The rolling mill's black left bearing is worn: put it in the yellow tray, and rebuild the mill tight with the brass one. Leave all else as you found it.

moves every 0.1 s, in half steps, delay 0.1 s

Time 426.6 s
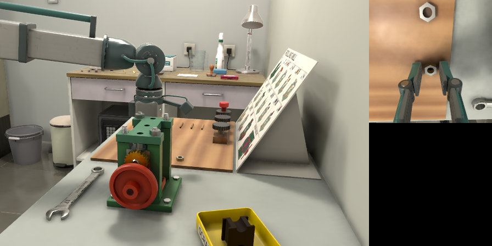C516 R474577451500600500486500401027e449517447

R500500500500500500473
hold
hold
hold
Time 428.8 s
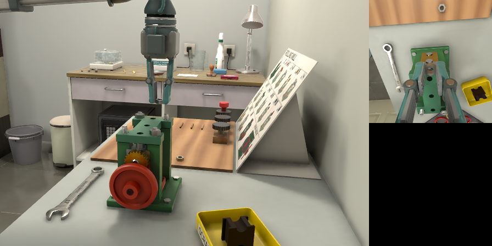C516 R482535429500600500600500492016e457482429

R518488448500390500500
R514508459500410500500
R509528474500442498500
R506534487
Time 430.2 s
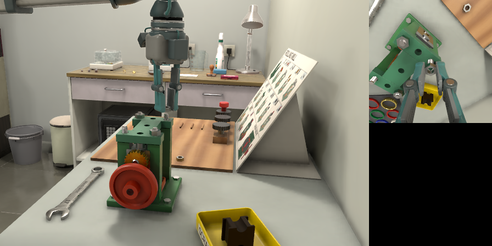C516 R486538419500600499581500559016e461483419

R500510500
R500510500
R500510500
R500510500
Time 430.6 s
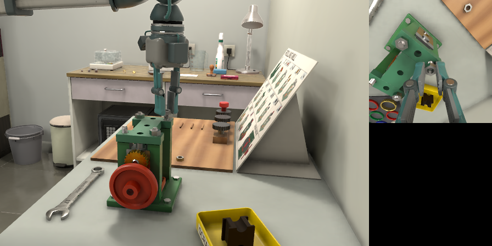C516 R486540419500600500581500559016e461485419

hold
hold
hold
R500502500500540500500
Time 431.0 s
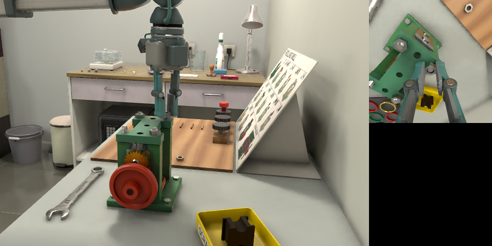C516 R486541419500600500581500559016e461486419

R500502500500582500500
R500502500500618500500
R500500500500630500500
R500500500500634500500
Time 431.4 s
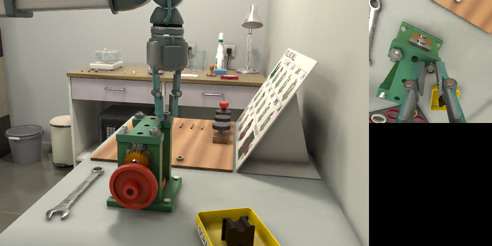C516 R486541419500600500597500525016e461486419

R500500500500636500500
R500500500500638500500
R500500500500638500500
R500500500500636500500
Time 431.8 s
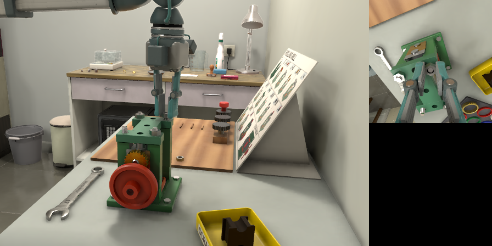C516 R486541419500600500585500447016e461486419

R500500500500636500500
R500500500500636500500
R500500500498638500500
R500500500498638500500
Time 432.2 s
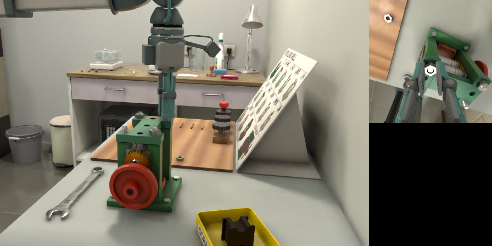C516 R486541419500600500519500402016e461486419

R500500500498638500500
R500500500500638500500
R500500500500636500500
R500500500498636500500
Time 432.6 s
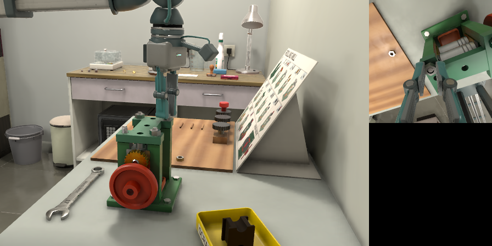C516 R486541419500600500441500419016e461486419

R500500500498636500500
R500500500500638500500
R500500500500638500500
R500500500500638500500
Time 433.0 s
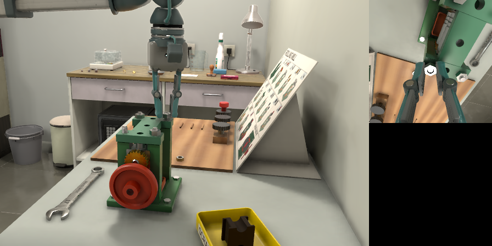C516 R486541419500600500401500488016e461486419

R500500500500638500500
R500500500500638500500
R500500500500634500500
R500498500500620500500
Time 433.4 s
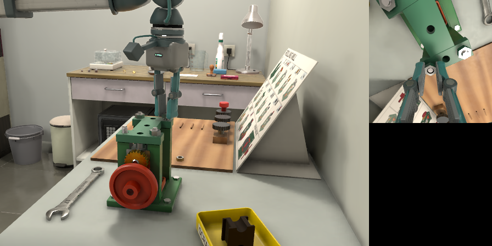C516 R486541419500600500424500565016e461486419

R500498500500602500510
R500498500500566500509
hold
R500500500500510500500
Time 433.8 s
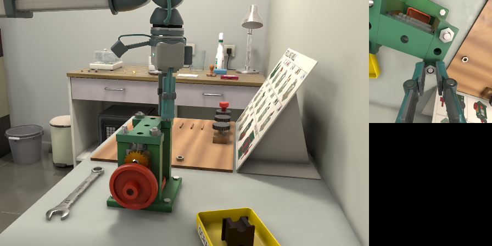C516 R486541419500600500476500597018e461486419

R500500500500496500500
R500500500500458500500
R500500500500418500500
R500500500500384500500
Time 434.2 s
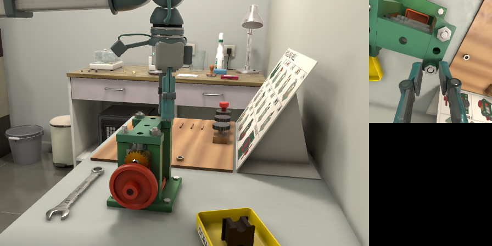C516 R486541419500600500474500597025e461486419

R500500500500368500500
R500500500500362500500
R500500500500362500500
R500500500500362500500
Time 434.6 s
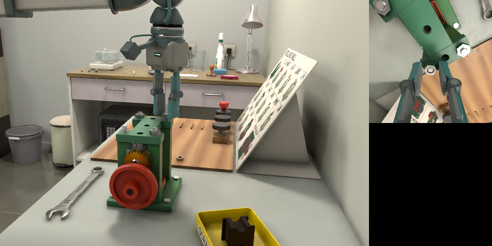C516 R486541419500600500416500555025e461486419

R500500500500360500500
R500500500500360500500
R500500500500360500500
R500500500500360500500
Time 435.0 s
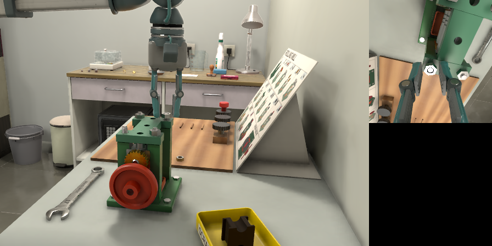C516 R486541419500600500403500475025e461486419

R500500500500360500500
R500500500500360500500
R500500500500362500500
R500500500500362500500
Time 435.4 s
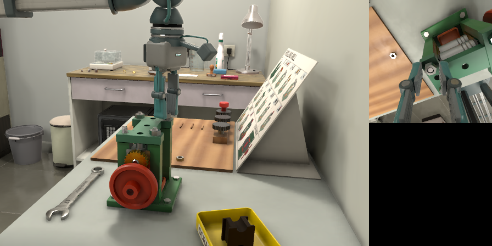C516 R486541419500600500454500411025e461486419

R500500500500362500500
R500500500500360500500
R500500500500360500500
R500500500500360500500
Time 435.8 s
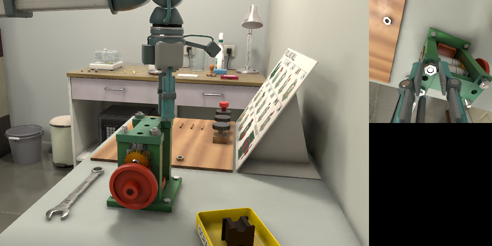C516 R486541419500600500534500406025e461486419

R500500500500360500500
R500500500500360500500
R500500500500360500500
R500500500500360500500
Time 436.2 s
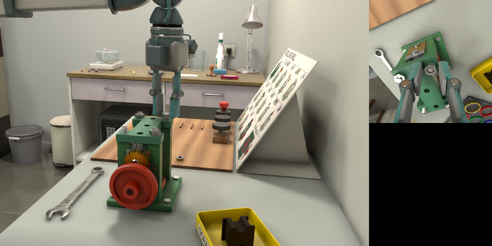C516 R486541419500600500593500463025e461486419

R500500500500364500500
R500500500500378500500
R500500500500398500500
R500500500500434500500
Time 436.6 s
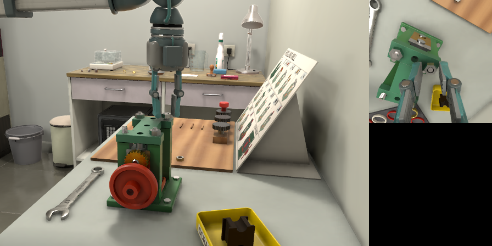C516 R486541419500600500591500541025e461486419

R500500500500466500500
hold
R500500500500498500475
hold
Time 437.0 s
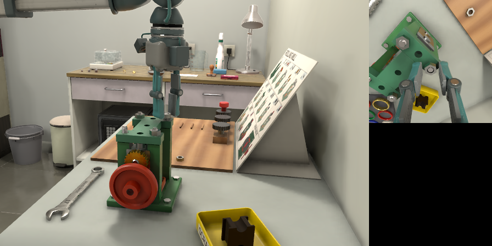C516 R486541419500600500575500566025e461486419

hold
hold
hold
hold
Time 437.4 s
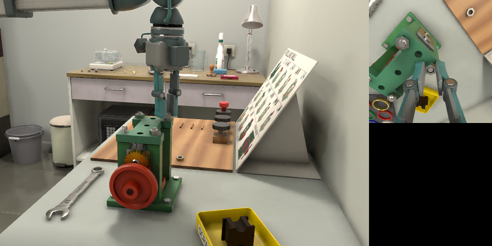C516 R486541419500600500575500566016e461486419

hold
hold
R500500500500542500500
R500502500500584500500
R500502500500618500500
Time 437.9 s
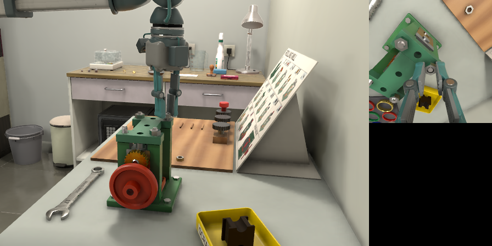C516 R486541419500600500583500556016e461486419

R500502500500632500500
R500502500500638500500
R500502500500640500500
R500502500500640500500
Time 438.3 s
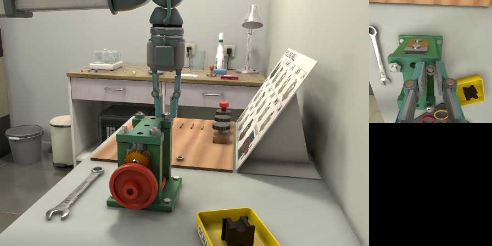C516 R486541419500600500598500482016e461486419

R500502500500638500500
R500502500500638500500
R500502500500640500500
R502502500500640500500
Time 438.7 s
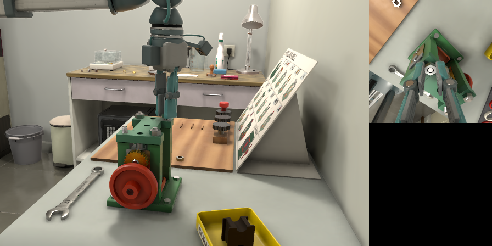C516 R486541419500600500553500415016e461486419

R502502500500640500500
R502502500500640500500
R502502500500640500500
R500502500500640500500
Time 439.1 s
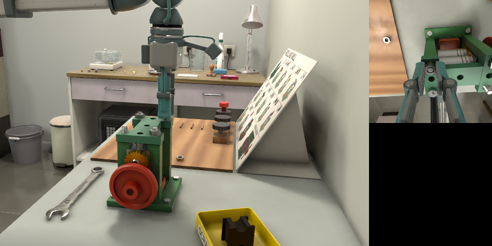C516 R486541419500600500472500404016e461486419

R500502500500640500500
R500502500500640500500
R500502500500638500500
R500502500500638500500
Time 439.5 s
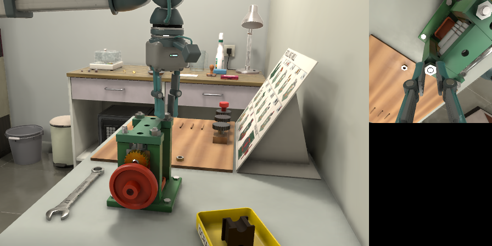C516 R486541419500600500410500456016e461486419

R500502500500640500500
R500502500500640500500
R500502500500640500500
R500502500500640500500
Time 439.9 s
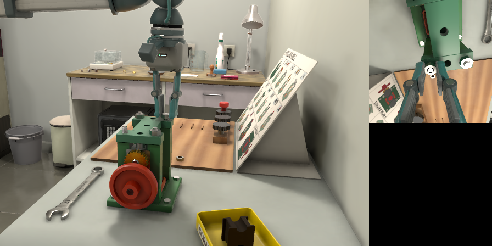C516 R486541419500600500407500537016e461486419

R500502500500636500500
R500502500500624500500
R500502500500602500510
R500502500500566500509
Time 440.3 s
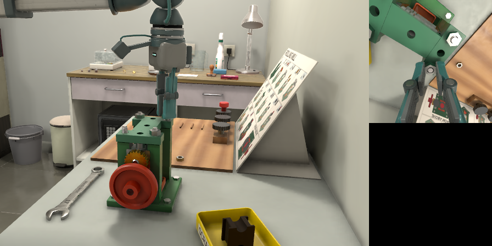C516 R486541419500600500460500592016e461486419

hold
hold
R500500500498502500500
hold
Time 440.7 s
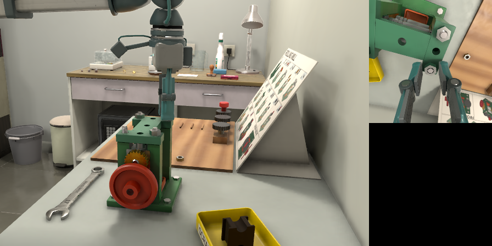C516 R486542419500600500480500598025e461486419

R500498500500494500500
R500498500500458500500
R500500500500418500500
R500500500500384500500
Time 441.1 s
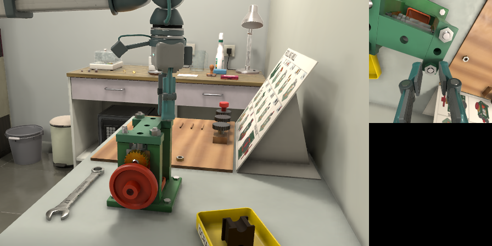C516 R486541419500600500468500595025e461486419

R500500500500370500500
R500500500500364500500
R500500500500362500500
R500500500500360500500
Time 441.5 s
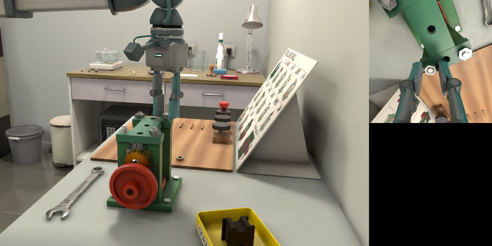C516 R486542419500600500411500546025e461486419

R500500500500360500500
R500500500500360502500
R500500500500360502500
R502500500500360500500
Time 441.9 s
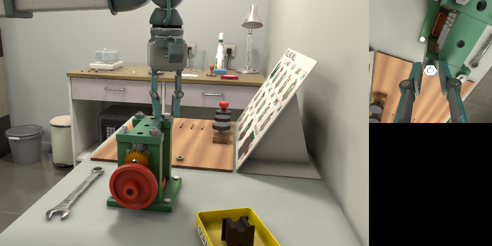C516 R486541419500600500406500465025e461486419

R500500500500360500500
R500500500500360500500
R500500500500360500500
R500500500500362500500
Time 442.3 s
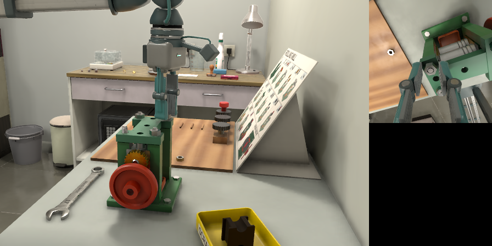C516 R486542419500600500463500407025e461486419

R500500500500362500500
R500500500500360500500
R500500500500360500500
R500500500500360500500
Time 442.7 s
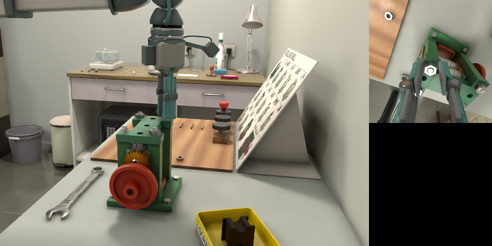C516 R486542419500600500544500410025e461486419

R500500500500360500500
R500500500500360500500
R500500500500362500500
R500500500500362500500
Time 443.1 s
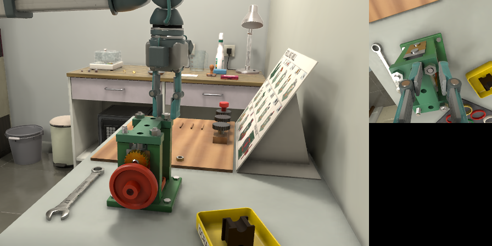C516 R486541419500600500596500473025e461486419

R500500500500364500500
R500500500500376500500
R500500500500396500500
R500500500500434500500
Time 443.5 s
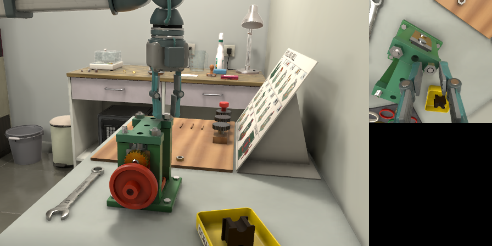C516 R486541419500600500588500548025e461486419

R500500500500468500500
hold
R500500500500498500475
hold
